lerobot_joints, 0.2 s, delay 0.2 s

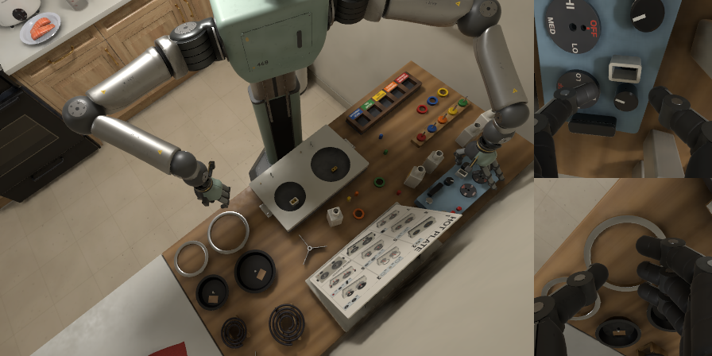R joints 106 68 -126 126 -69 -7 71, 387 -339 183, 0 0 -100, 29 96 0, 24, tips 0 -22 145, 23 20 146, 0 20 146, -23 20 146. L joints 80 65 -106 70 -61 2 125, 517 562 102, 6 3 -100, -88 -48 -7, 43, tips 0 31 145, 23 -104 128, 0 -29 147, -23 -104 128. Torso joints 916. Base. Camera 826 -130 1204, -41 -1 -91, 26 96 -13
{"right_j1.pos": 106.2, "right_j2.pos": 68.3, "right_j3.pos": -126.0, "right_j4.pos": 125.8, "right_j5.pos": -69.0, "right_j6.pos": -7.3, "right_j7.pos": 71.4, "right_grip.pos": 19, "right_thumb_x.pos": 0.0, "right_thumb_y.pos": -22.0, "right_thumb_z.pos": 145.1, "right_index_x.pos": 23.0, "right_index_y.pos": 19.6, "right_index_z.pos": 146.1, "right_middle_x.pos": 0.0, "right_middle_y.pos": 19.6, "right_middle_z.pos": 146.1, "right_ring_x.pos": -23.0, "right_ring_y.pos": 19.6, "right_ring_z.pos": 146.1, "left_j1.pos": 79.6, "left_j2.pos": 65.1, "left_j3.pos": -106.0, "left_j4.pos": 70.2, "left_j5.pos": -61.5, "left_j6.pos": 1.9, "left_j7.pos": 125.4, "left_grip.pos": 34, "left_thumb_x.pos": 0.0, "left_thumb_y.pos": 31.4, "left_thumb_z.pos": 144.8, "left_index_x.pos": 23.0, "left_index_y.pos": -104.0, "left_index_z.pos": 127.9, "left_middle_x.pos": 0.0, "left_middle_y.pos": -28.9, "left_middle_z.pos": 146.9, "left_ring_x.pos": -23.0, "left_ring_y.pos": -104.0, "left_ring_z.pos": 127.9, "t1.pos": 916.3, "forward.pos": 0.0, "left.pos": 0.0, "turn_left.pos": 0.0}

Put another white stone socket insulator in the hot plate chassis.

{"right_j1.pos": 106.2, "right_j2.pos": 68.3, "right_j3.pos": -126.0, "right_j4.pos": 125.8, "right_j5.pos": -69.0, "right_j6.pos": -7.3, "right_j7.pos": 71.4, "right_grip.pos": 19, "right_thumb_x.pos": 0.0, "right_thumb_y.pos": -22.5, "right_thumb_z.pos": 144.5, "right_index_x.pos": 23.0, "right_index_y.pos": 20.0, "right_index_z.pos": 146.2, "right_middle_x.pos": 0.0, "right_middle_y.pos": 20.0, "right_middle_z.pos": 146.2, "right_ring_x.pos": -23.0, "right_ring_y.pos": 20.0, "right_ring_z.pos": 146.2, "left_j1.pos": 76.1, "left_j2.pos": 63.1, "left_j3.pos": -106.0, "left_j4.pos": 67.8, "left_j5.pos": -57.7, "left_j6.pos": 2.0, "left_j7.pos": 125.0, "left_grip.pos": 34, "left_thumb_x.pos": 0.0, "left_thumb_y.pos": 31.3, "left_thumb_z.pos": 144.9, "left_index_x.pos": 23.0, "left_index_y.pos": -104.6, "left_index_z.pos": 127.2, "left_middle_x.pos": 0.0, "left_middle_y.pos": -29.0, "left_middle_z.pos": 146.8, "left_ring_x.pos": -23.0, "left_ring_y.pos": -104.6, "left_ring_z.pos": 127.2, "t1.pos": 916.3, "forward.pos": -0.2, "left.pos": 0.1, "turn_left.pos": 0.0}
